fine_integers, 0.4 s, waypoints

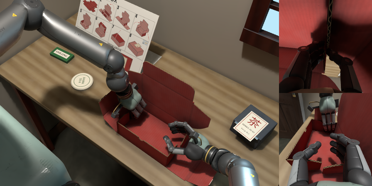R 542 -81 84, 0 97 -25, 98 5 21, 23, tips 0 -21 145, 23 21 147, 0 20 147, -23 20 146. L 567 107 40, 29 -7 -96, 0 100 -7, 0, tips 0 9 145, 23 -8 146, 0 -6 147, -23 -6 147. Base. Camera 66 -349 990, 47 41 -78, 65 -76 -1
54166,-8102,8429,-12640,-15745,-12228,2328,0,-2106,14488,2303,2064,14670,0,1992,14658,-2303,2000,14649,56732,10744,4032,-165,28491,-1034,0,0,893,14470,2303,-802,14636,0,-633,14661,-2303,-572,14676,0,0,0

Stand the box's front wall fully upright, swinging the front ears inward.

54129,-8128,7647,-12601,-15639,-12310,113,0,-739,14048,2303,1231,14459,0,1334,14453,-2303,1348,14445,56635,10727,3531,-124,28575,-1033,3,0,-240,14027,2303,127,14224,0,417,14208,-2303,-267,14527,-6,3,-1
